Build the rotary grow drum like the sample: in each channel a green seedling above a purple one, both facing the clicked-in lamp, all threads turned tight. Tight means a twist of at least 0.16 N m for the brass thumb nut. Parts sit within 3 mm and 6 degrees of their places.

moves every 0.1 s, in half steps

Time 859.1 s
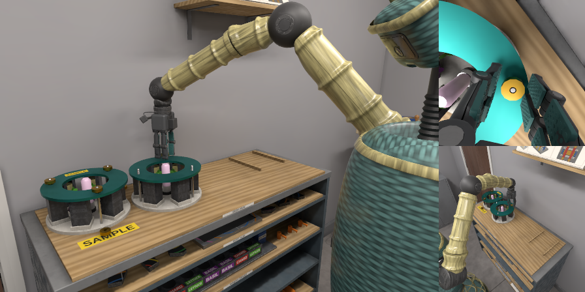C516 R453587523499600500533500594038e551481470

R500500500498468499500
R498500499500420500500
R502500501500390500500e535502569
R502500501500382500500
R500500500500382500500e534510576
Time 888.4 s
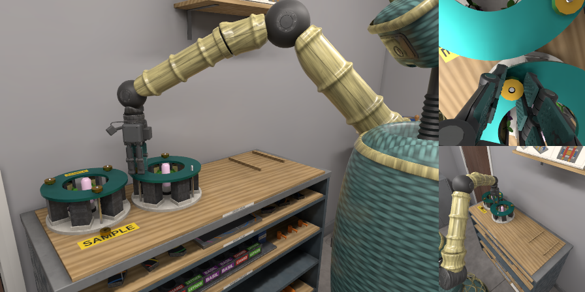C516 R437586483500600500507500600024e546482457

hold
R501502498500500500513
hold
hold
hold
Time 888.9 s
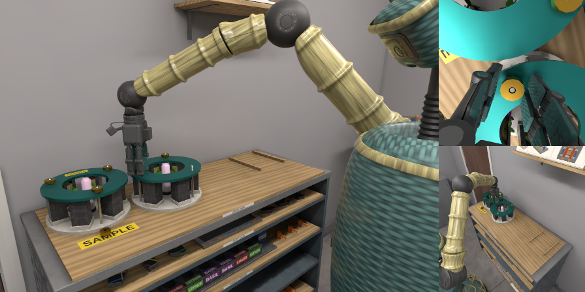C516 R437587483500600500507500600038e546482457

R498500499498496499500
R498500499500458500500
R500500500500412500500e513504561
R502498501500388500500
R502500501500382500500e518514582
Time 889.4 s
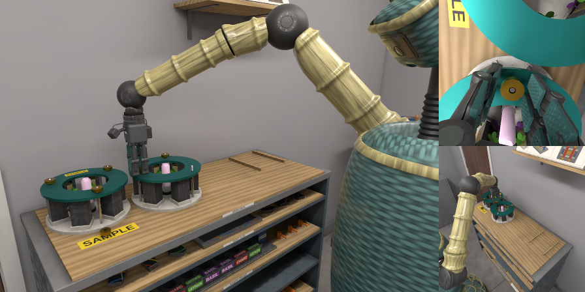C516 R437587483500600500445500583038e548483467

R498500499500382500500
R498498499500382500500
R500498500500382500500e513526575
R500500500500380500500
R500500503498380499500
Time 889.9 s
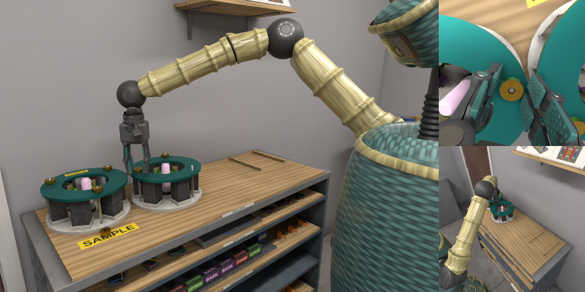C516 R437587483500600501401500486038e551489487

R500500500498382499500e509536567
R500500497500384500500
R500500500500386500500e507538556
R501500498500386500500
R500500500498388499500e503540548
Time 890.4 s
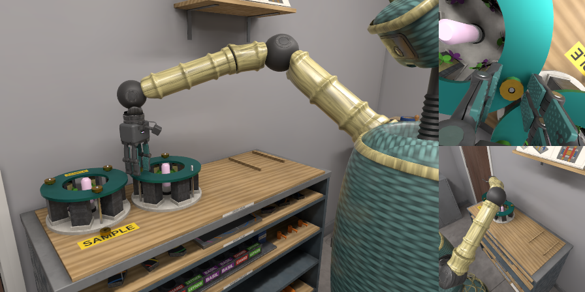C516 R437586483500600500467500406038e553499503

R501500498498390499500
R500500500500390500500e500540542
R500500500500390500500
R500500500500392500500e499540533
R500500497500392500500
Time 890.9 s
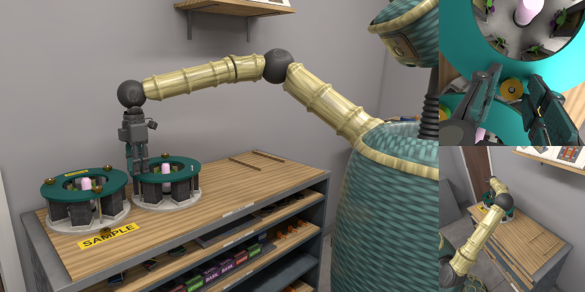C516 R437586483500600500564500423038e552509514

R500500497500394500500e498538528
R501500498500392500500
R500502500500392500500e497536525
R500500500500392500500
R500500500500392500500e496534519
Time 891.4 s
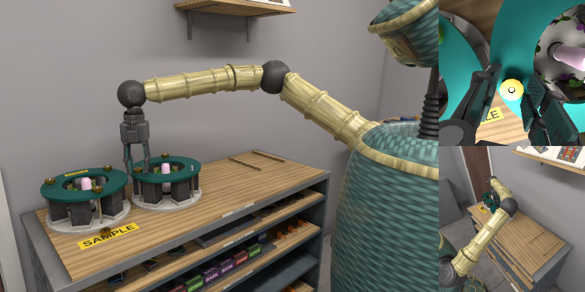C516 R437586483500600500599500515038e552519520

R500500497500392500500
R500500500500394500500e496532517
R500498500500396500500
R500500500500396500500e495530514
R500500500500396500500
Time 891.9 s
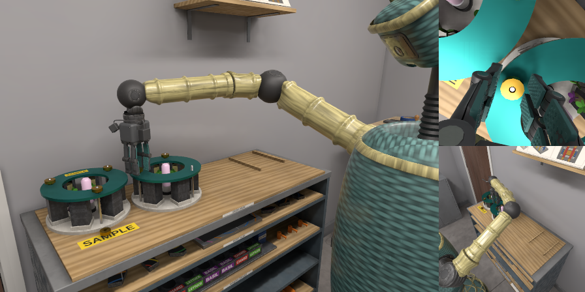C516 R437587483500600500542500591038e551527525

R500500500500404500481e495528511
R500500497500442500500
R500500497500480500500
hold
R501500498500506500500
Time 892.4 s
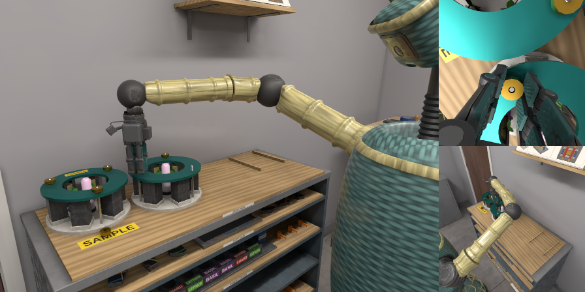C516 R437586484500600500507500600025e550531526

R501500498500544500492
R501500498500584500500e501480491
R500500497500600500500
R500500497500604500500e502474487
R500500497500606500500
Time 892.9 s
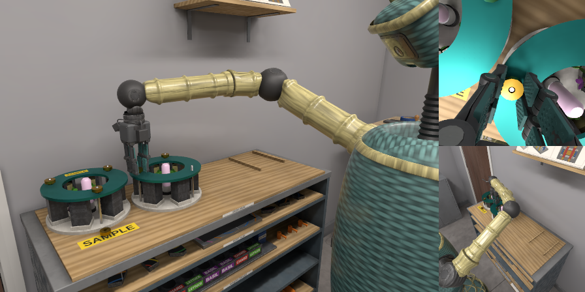C516 R437586484500600500577500564025e551525524

R500500497500606500500e503472485
R501500498500608500500
R501500498500608500500e503468482
R500500497500608500500
R500500497500608500500e501468478
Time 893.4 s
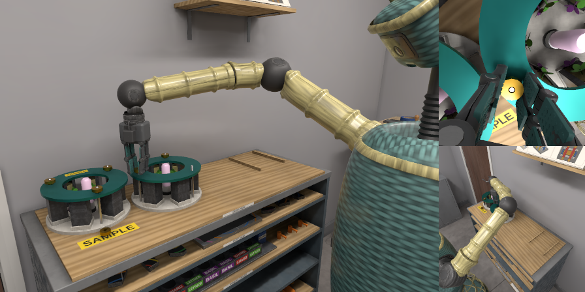C516 R437586483500600500595500468024e552517519

R500500497500608500500
R500500497500608500500e503466475
R500500497500608500500
R500500497500608500500e502464470
R500500497500608500500
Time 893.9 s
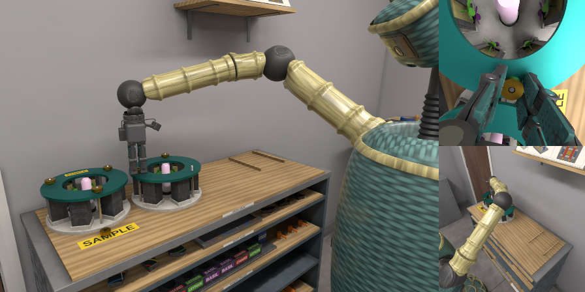C516 R437586483500600500523500403024e553507512

R500500497500608500500e501464464
R500500497500610500500
R501500498500612500500e500462458
R500500497500614500500
R500500497500614500500e496462450
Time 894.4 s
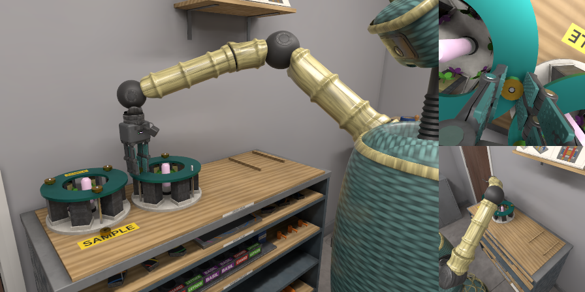C516 R437586483500600500427500432024e552497500

R500500497500616500500
R500500497500618500500e494464442
R500500497500618500500
R500500497500620500500e491470433
R500500497500620500500
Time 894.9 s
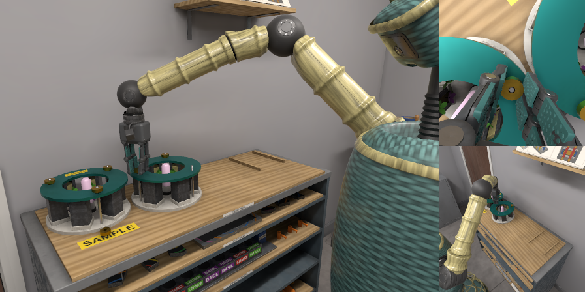C516 R437586483500600500407500536024e551487484

R500500497500618500500e488476428
R500500497500618500500
R500500497500620500500e484484422
R500500497501618498500
R500500497501602498500e484494432
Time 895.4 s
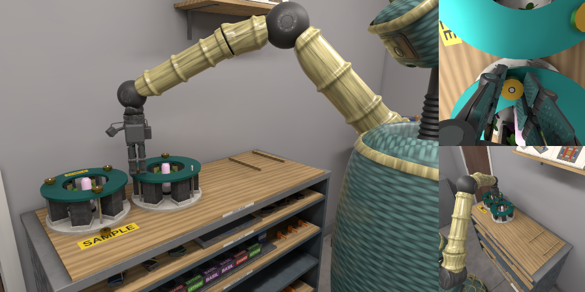C516 R437586483500600500490500600024e547482463

R500500497500560500500
hold
hold
R501500498500498500513
hold
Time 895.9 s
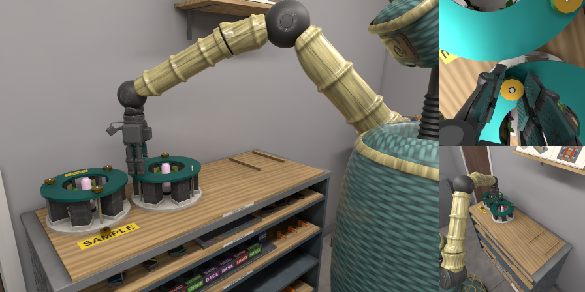C516 R437587483500600500507500600028e546482458

hold
R500498500
hold
R500500500500464500500
R500500500500416500500
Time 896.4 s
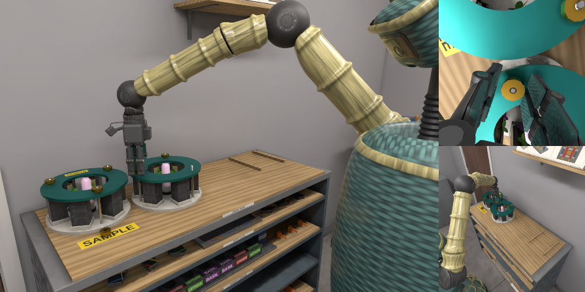C516 R437586483500600500487500599038e547482460

R502500501500388500500e516510575
R500500500500382500500
R500500500500382500500e514520581
R498500499500382500500
R500500500500382500500e511528574
